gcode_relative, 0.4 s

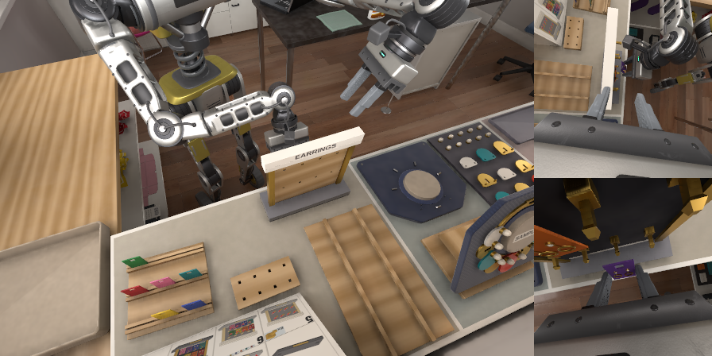R 498 -14 902, 39 -15 -91, -36 -93 0, 41. L 569 86 1126, -24 -44 -87, -88 48 0, 45. Base. Camera 786 -333 1491, -43 34 -83, 65 76 -3

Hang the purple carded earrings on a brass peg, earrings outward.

T1 G91 G1 X3.8 Y-1.2 Z0.0 A-0.1 B-0.3 C0.0 S39.5
